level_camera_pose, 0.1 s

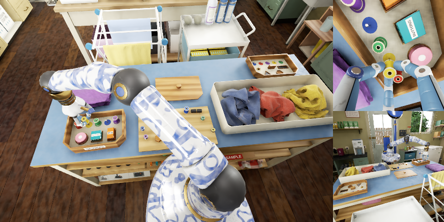R -383 667 383, 0 100 0, -76 0 -65, 18, tips 0 -15 147, 17 10 146, -15 9 146. Base. Camera 737, 0 84 54, 100 0 0
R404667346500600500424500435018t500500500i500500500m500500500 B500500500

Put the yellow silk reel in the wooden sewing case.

R404668346500600500424500435004t500509496i489493494m510495495
